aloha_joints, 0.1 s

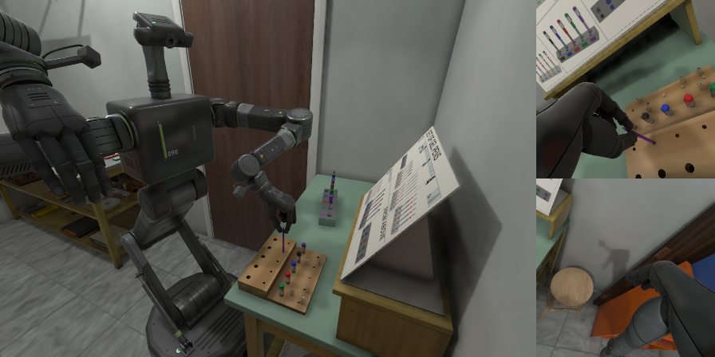R joints 109 79 -62 118 -90 99 -143, 370 -363 436, 0 0 -100, 100 0 0, 96, tips 15 -12 123, 21 106 124, 4 106 125, -13 107 122, -28 104 102. L joints 88 22 -105 115 42 -97 119, 443 60 124, 8 3 -100, -93 -37 -8, 0, tips 15 -37 124, 16 -55 126, 6 -44 74, -9 -40 66, -21 -39 60. Torso joints 295. Base. Camera 797 -464 589, -56 72 -42, 79 61 -2
[1.530, 0.376, -1.836, 2.004, 0.732, -1.690, 2.075, 0.00, 0.015, -0.037, 0.124, 0.016, -0.055, 0.126, 0.006, -0.044, 0.074, -0.009, -0.040, 0.066, -0.021, -0.039, 0.060, 1.897, 1.384, -1.081, 2.051, -1.563, 1.723, -2.489, 1.00, 0.015, -0.012, 0.123, 0.021, 0.106, 0.124, 0.004, 0.106, 0.125, -0.013, 0.107, 0.122, -0.028, 0.104, 0.102, 0.295, 0.000, 0.000, 0.000]

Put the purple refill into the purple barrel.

[1.531, 0.376, -1.836, 2.004, 0.732, -1.690, 2.075, 0.00, 0.015, -0.042, 0.122, 0.017, -0.050, 0.124, 0.006, -0.044, 0.074, -0.010, -0.040, 0.065, -0.021, -0.039, 0.058, 1.897, 1.384, -1.080, 2.051, -1.563, 1.724, -2.489, 1.00, 0.015, -0.012, 0.123, 0.021, 0.106, 0.124, 0.004, 0.106, 0.125, -0.013, 0.107, 0.122, -0.028, 0.104, 0.102, 0.294, 0.000, 0.000, 0.000]
